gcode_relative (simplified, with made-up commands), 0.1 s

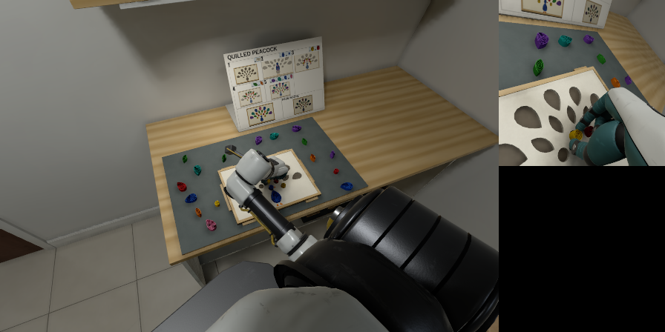R 349 -396 34, 0 0 -100, 19 -98 0, 4, tips 15 33 124, 16 59 126, 6 44 69, -10 41 61, -21 40 55. Base. Head -40 52. Camera 55 -52 700, 45 -40 -80, -65 -76 1

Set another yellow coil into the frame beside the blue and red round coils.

G91 G1 X0.0 Y0.0 Z0.0 A0.0 B0.0 C0.0 S5.8
M100 (thumb) 0.1 -1.1 0.0
M100 (index) 0.0 3.0 0.0
